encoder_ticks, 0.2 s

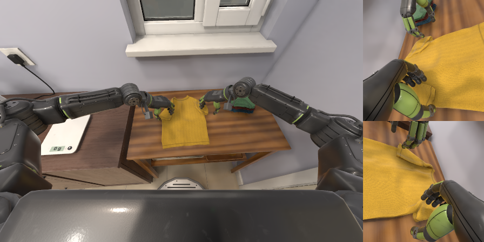R joints 58 47 -70 96 78 -52 -15, 500 -143 71, -1 1 -100, 54 84 0, 58, tips 15 10 124, 21 84 126, 4 83 125, -12 83 122, -27 83 109. L joints 71 45 -91 106 69 -42 6, 462 84 74, 1 -2 -100, -53 85 -2, 52, tips 15 -12 125, 21 -78 126, 4 -80 126, -12 -81 122, -27 -82 111. Torso joints 423. Base. Head 0 57. Camera 93 0 598, 54 0 -84, 0 -100 0
2707,2583,1251,3146,2930,1461,1882,58,15,10,124,21,84,126,4,83,125,-12,83,122,-27,83,109,2859,2562,1012,3252,2838,1572,2117,52,15,-12,125,21,-78,126,4,-80,126,-12,-81,122,-27,-82,111,423,0,0,2048,2049,2701

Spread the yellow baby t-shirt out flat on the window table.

2723,2544,1259,3048,3032,1426,1690,51,15,14,124,21,80,126,4,78,125,-12,78,122,-27,79,109,2873,2520,1008,3167,2995,1569,1895,44,15,-16,125,21,-73,126,4,-75,126,-12,-76,122,-28,-90,109,423,0,0,2048,2049,2701
